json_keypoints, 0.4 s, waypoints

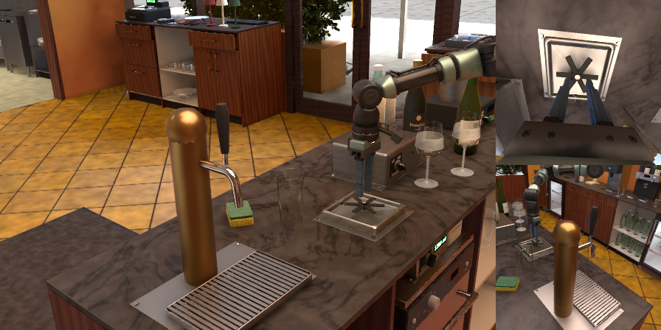R 438 -129 76, 0 1 -100, 22 97 1, 30. Camera 63 1068 659, 47 -80 -38, -87 -49 -5
{"arm": {"points": [438.6, -129.6, 196.5, 433.0, -152.9, 76.3, 444.0, -104.6, 76.6]}}

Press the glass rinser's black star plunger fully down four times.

{"arm": {"points": [437.6, -131.2, 165.2, 432.0, -154.5, 45.1, 443.0, -106.2, 45.4]}}
